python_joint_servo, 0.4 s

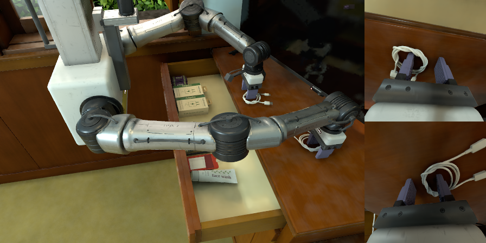R joints 99 23 -105 38 104 -90 14, 717 -308 136, 0 -1 -100, 0 100 -1, 48. L joints 107 10 -109 75 110 -80 60, 587 7 135, 0 0 -100, 0 100 0, 48. Torso joints 175. Base. Camera 234 -759 802, 7 69 -72, 99 -13 -3
right.servo_j([1.730, 0.403, -1.834, 0.661, 1.811, -1.565, 0.237])
right.gripper.move(0.048)
left.servo_j([1.865, 0.180, -1.896, 1.307, 1.927, -1.397, 1.049])
left.gripper.move(0.048)
torso.move(0.175)
base.move(0.000, 0.000, 0.000)

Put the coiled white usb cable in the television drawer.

right.servo_j([1.729, 0.402, -1.832, 0.657, 1.810, -1.566, 0.235])
right.gripper.move(0.000)
left.servo_j([1.867, 0.180, -1.896, 1.312, 1.922, -1.395, 1.054])
left.gripper.move(0.000)
